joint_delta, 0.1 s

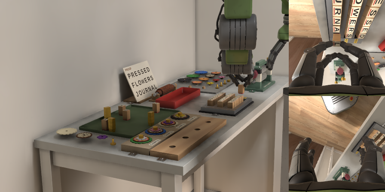R joints -10 -62 96 84 105 165 45, 341 -155 176, 0 0 -100, 34 94 0, 126, tips 18 -74 147, 18 74 147, -18 74 147, -18 -74 147. L joints -27 -4 46 71 46 -117 -69, 513 -58 93, 22 -24 -94, 73 69 0, 15, tips 18 14 146, 18 -17 146, -18 -5 147, -18 7 146. Torso joints 726. Base. Camera -1139 847 497, 93 -28 -24, -30 -95 -3

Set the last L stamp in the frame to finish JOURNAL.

L494508493495493512499485t500492497i500513496m500513494r500487494 B500500500
